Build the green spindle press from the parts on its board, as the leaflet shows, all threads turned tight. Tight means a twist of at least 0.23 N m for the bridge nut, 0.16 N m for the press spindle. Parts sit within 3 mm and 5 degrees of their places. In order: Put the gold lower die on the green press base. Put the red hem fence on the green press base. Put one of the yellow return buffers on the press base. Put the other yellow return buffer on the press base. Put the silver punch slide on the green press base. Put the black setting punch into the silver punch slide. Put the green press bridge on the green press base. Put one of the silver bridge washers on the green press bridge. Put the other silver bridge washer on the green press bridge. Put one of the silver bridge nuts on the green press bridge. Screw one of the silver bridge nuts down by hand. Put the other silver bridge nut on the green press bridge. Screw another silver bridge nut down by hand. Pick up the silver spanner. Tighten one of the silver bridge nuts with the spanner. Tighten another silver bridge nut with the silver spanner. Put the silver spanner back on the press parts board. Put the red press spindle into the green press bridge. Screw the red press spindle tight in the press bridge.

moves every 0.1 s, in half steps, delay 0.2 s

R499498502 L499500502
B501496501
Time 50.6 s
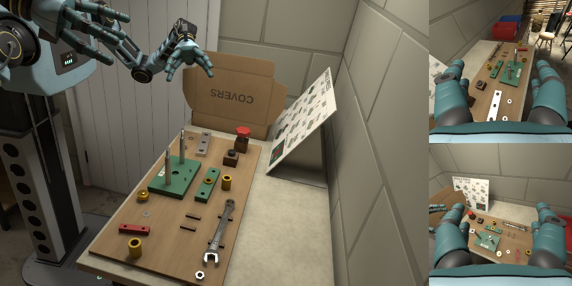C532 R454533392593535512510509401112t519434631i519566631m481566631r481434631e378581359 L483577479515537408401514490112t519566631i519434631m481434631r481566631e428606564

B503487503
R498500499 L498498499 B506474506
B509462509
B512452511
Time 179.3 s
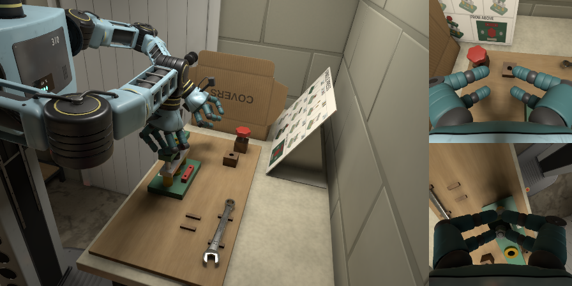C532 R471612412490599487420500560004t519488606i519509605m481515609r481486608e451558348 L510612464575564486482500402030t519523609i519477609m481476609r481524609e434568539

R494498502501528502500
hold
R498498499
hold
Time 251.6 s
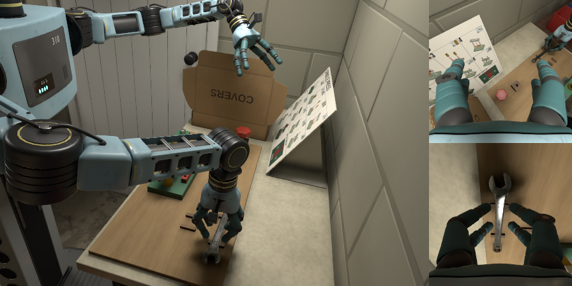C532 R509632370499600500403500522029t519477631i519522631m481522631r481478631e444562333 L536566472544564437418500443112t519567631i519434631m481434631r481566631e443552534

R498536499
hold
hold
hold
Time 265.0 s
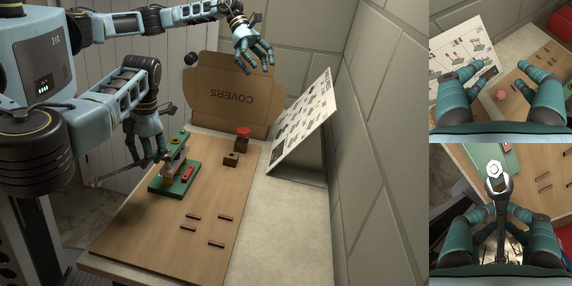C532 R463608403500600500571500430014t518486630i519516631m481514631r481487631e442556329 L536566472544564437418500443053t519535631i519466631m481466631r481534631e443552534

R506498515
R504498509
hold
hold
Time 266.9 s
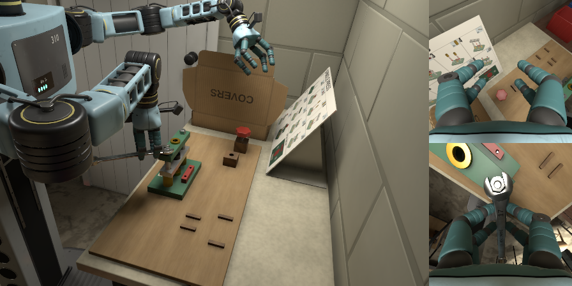C532 R462608411500600500536500407014t518485630i519516631m481515631r481487630e446555337 L536566472544564437418500443053t519535631i519466631m481466631r481534631e443552534

hold
hold
hold
hold
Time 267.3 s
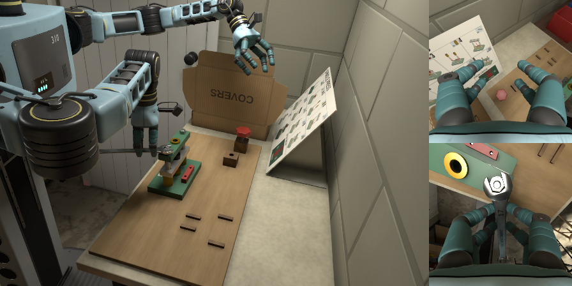C532 R461608414500600499512500401014t518485630i519516631m481515631r481488630e448556339 L536566472544564437418500443053t519535631i519466631m481466631r481534631e443552534

hold
R498498499500490500500i499466479m499464476r499530481
R498498494500480500500
R494498491
R487498489500488500500
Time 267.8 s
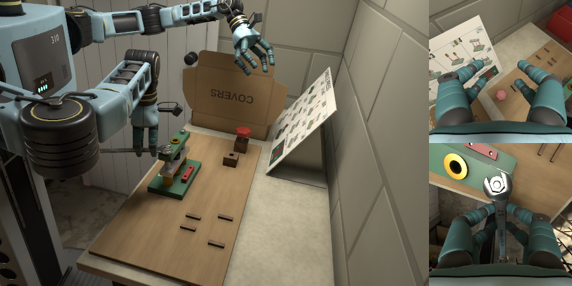C532 R461608414500600500511500401014t518485630i519516631m481515631r481488630e448556339 L536566472544564437418500443053t519535631i519466631m481466631r481534631e443552534

R476498488
R467498484t501520491i499465479m499465477r499532480
R465496484
R467492484
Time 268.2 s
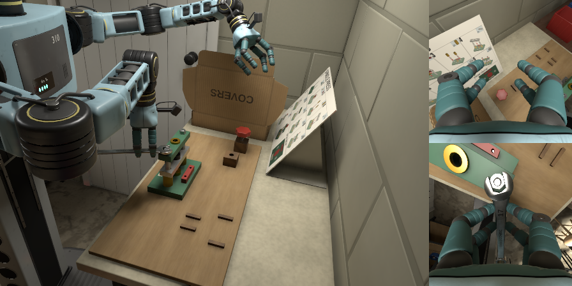C532 R460608413500600499519499402014t518485630i519516631m481514630r481487630e447556337 L536567472544564437418500443053t519535631i519466631m481466631r481534631e443552535

R478478485500502500500
R496460485500510500500
R524448473500534500500
R553442455501560502500
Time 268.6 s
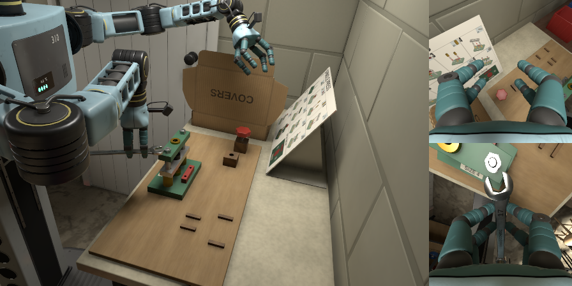C532 R456608410500600500519500402014t519485630i519516631m481514630r481487630e445555335 L536566472544564437418500443053t519535631i519466631m481466631r481534631e443552535

R579446438500586500500
R594452426500604500500
R603462420500614500500
R607474417500618500500
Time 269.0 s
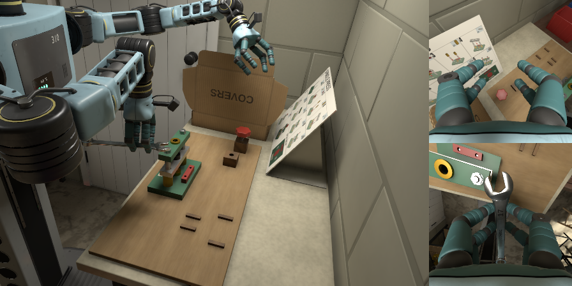C532 R462599405500600500494500400014t519485630i519516631m481514630r481487630e443552331 L536567472544564437418500443053t519535631i519466631m481466631r481534631e443552534

R608492416500620500500
R608512416499620498500
R608538416499620498500
R608564416498620499500e505518505
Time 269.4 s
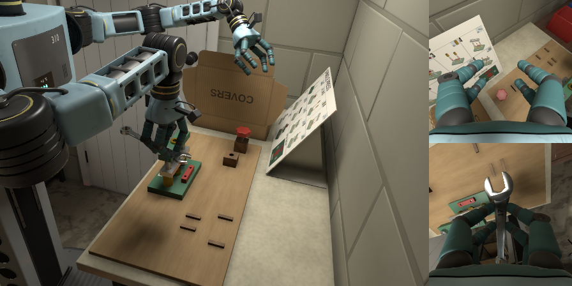C532 R478595393499600500437500422014t519485630i519516631m481514630r481487630e441550327 L536566472544564437418500443053t519535631i519466631m481466631r481534631e443552534

R608588416498618499500e510526514 Le501498498
R605606417498614499500
R587616430497596497500
R565622446499574496500
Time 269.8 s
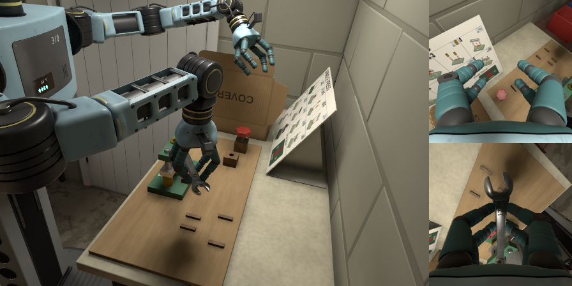C532 R496602380499600500403499476014t519485630i519516631m481514630r481487630e441553327 L536567472544564437418500443053t519535631i519466631m481466631r481534631e443552534

R537622468499546496500
R518620483
R504608493
R499588498
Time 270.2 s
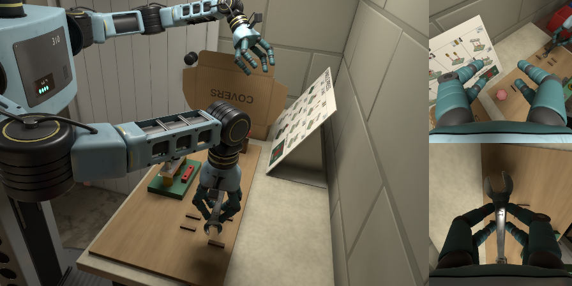C532 R508621371499600500402499521014t519485630i519516631m481514630r481487630e443559331 L536567472544564437418500443053t519535631i519466631m481466631r481534631e443551535

R496558501
R496532501
hold
hold
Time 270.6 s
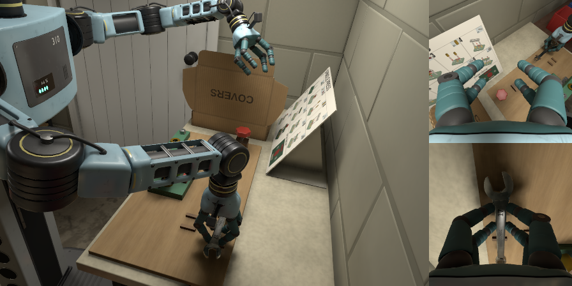C532 R509636370500600500403500525014t519485630i519516631m481514630r481487630e443566333 L536566472544564437418500443053t519535631i519466631m481466631r481534631e443551535

hold
hold
R496504501
R497510503
R497514503
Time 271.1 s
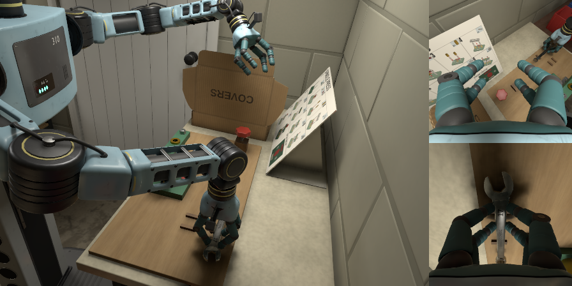C532 R509637370500600500403500525014t519485630i519516631m481514630r481487630e443566333 L536566472544564437418500443053t519535631i519466631m481466631r481534631e443551535

R498514501
R498510499
hold
Rm500466478
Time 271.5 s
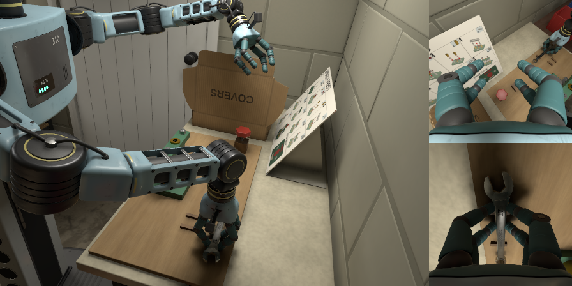C532 R509639371500600500403500524014t519485630i519516631m481514630r481487630e443567334 L536566472544564437418500443053t519535631i519466631m481466631r481534631e443551535

hold
hold
Rt500511496i500481492m500481491r500518492 L496514499499490513500
Rt500499500i500499500m500499500r500499500 L496532499497478528500
Rt500498500i500502500m500502500r500498500 L492550502495456551500
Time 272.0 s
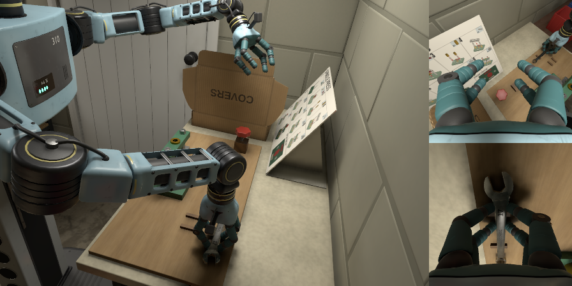C532 R509640370500600500403500524014t519485630i519516631m481514630r481487630e443568334 L536566472544564437418500443053t519535631i519466631m481466631r481534631e443551535

Rt500496500i500504500m500504500r500497500 L490562503493436570500
Rt500495500i500505500m500506500r500494500 L490570503494418582500
R498498499t500495500i500505500m500506500r500493500 L488576503495408586500
Rt500497500i500503500r500495500 L488580503499400583500
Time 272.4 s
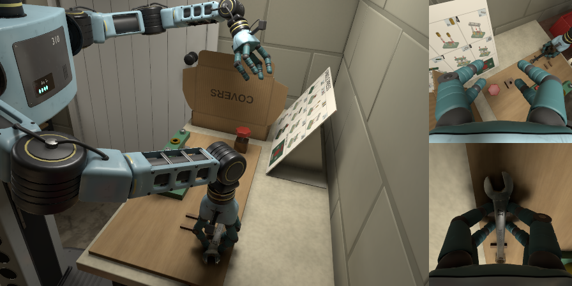C532 R509640371500600500403500525020t519482631i519518631m481517631r481483631e443568334 L535573473540572443432482429053t519535631i519466631m481466631r481534631e444551533

R498496501r500498500 L488582503502396578500
R498488501 L488584503506392573500
R498478501 L488584503511388567500
R498466499 L488584503516384562500e538492439
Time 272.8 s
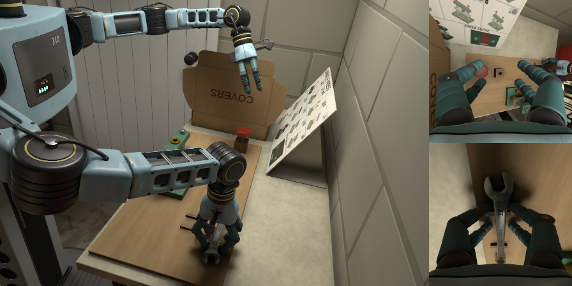C532 R509640370500600500403500525029t519478631i519523631m481522631r481477631e443568334 L534586474529586459488460409053t519535631i519466631m481466631r481534631e449550528

R497458497500498500500 L488582503520382555500e542496431
R494452491498484492500 L488578503525380547500
R489450480494466483500 L488574503527384541500
R480448464486436469500 L490568503525402531500
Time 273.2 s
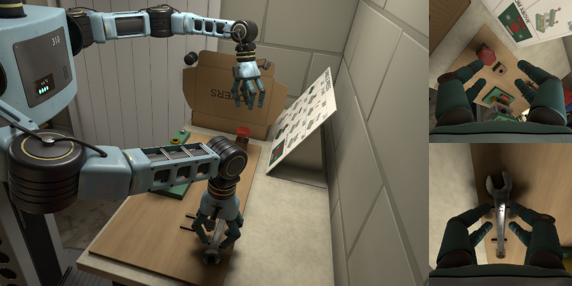C532 R509636370500600500403500524029t519478631i519523631m481523631r481477631e443566333 L532600475515596478555474420053t519535631i519466631m481466631r481534631e454549520

R474448449476410457500 L490558501520424522500
R467448438466392449500 L492538500513452511500
R466448432455384447500
R464448433443384449500 L496506501504490501500
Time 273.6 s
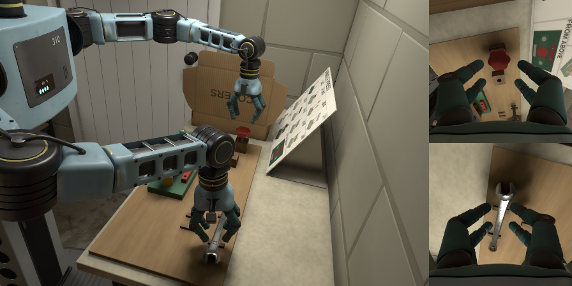C532 R507628366515599496401514497029t519478631i519523631m481523631r481477631e437562324 L531611475502600496592497461053t519535631i519466631m481466631r481534631e459551510

R464448433433388449500
R466452434423394450500e395480436 L498500501
R467454436418402453500e398486450
R472460447424422462500
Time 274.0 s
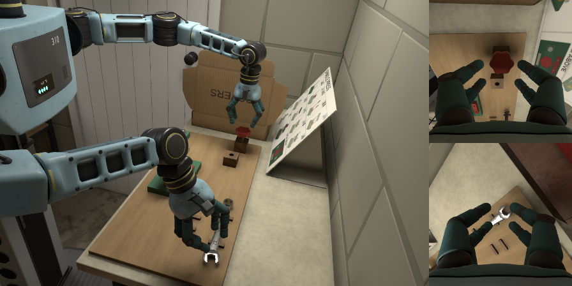C532 R503620355547588490430530435029t519478631i519523631m481523631r481477631e422558309 L530614475500600500596500471053t519535631i519466631m481466631r481534631e460552507

R478464462439444472500
R486476477461466483500
R493486489
hold
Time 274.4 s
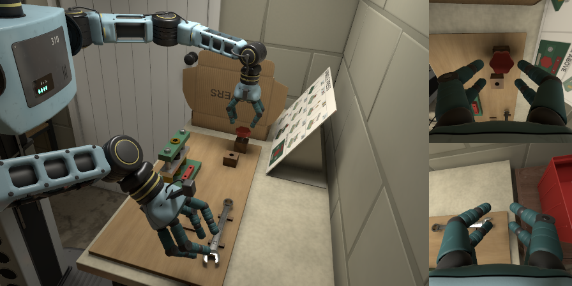C532 R500614346570570486470511405029t519478631i519523631m481523631r481477631e407556302 L530614475500600500596500471053t519535631i519466631m481466631r481534631e460552507

hold
hold
hold
hold
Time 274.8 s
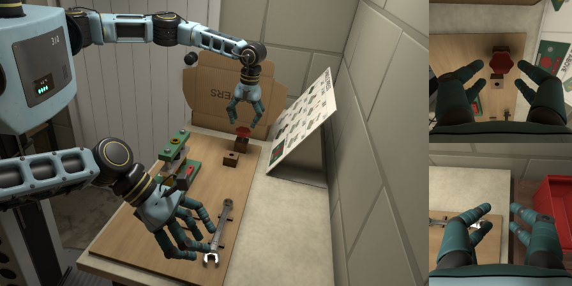C532 R499611344575565485480500402029t519478631i519523631m481523631r481477631e404556301 L530614475500600500596500471053t519535631i519466631m481466631r481534631e460552507

hold
L497500503
R499498502
hold
L497498503
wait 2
L501508502500498500500t500498500i500504500m500504499r500496500
L503520503500494500500t500493499i500511498m500511498r500489498
L503536503t500497500i500505500m500505499r500495500
L503544503t500500501i500498500m500498500r500502500
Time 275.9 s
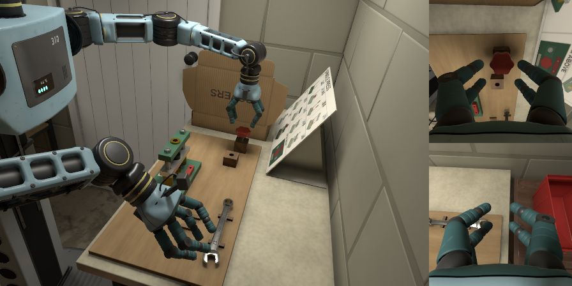C532 R499611344575565485480500402029t519478631i519523631m481523631r481477631e404556301 L530614476500600500596500471053t519535631i519466631m481466631r481534631e460552507

L499546502i500495501m500495501r500505501
L499540502
L496526501
L496514501
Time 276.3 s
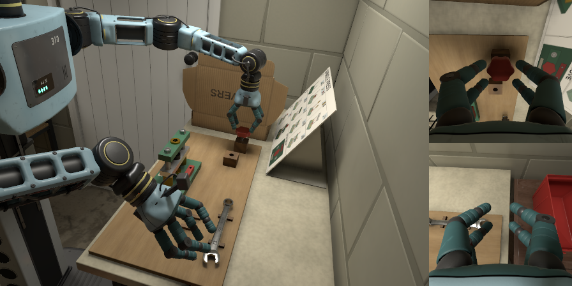C532 R499611344575565485480500402029t519478631i519523631m481523631r481477631e404556301 L531620476500600500596500473047t519532631i519469631m481469631r481531631e461555506

hold
hold
hold
Lt500493500i500506500m500506500r500494500
